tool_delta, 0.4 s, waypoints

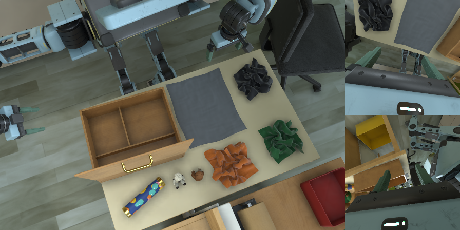R -486 1086 371, 59 72 36, -35 -17 92, 67. L 196 982 599, 0 100 0, -90 0 -43, 110. Base. Camera 2017, 1 94 34, 100 -1 0

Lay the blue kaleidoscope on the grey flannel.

R499502500500500500500 L499499500 B507492513
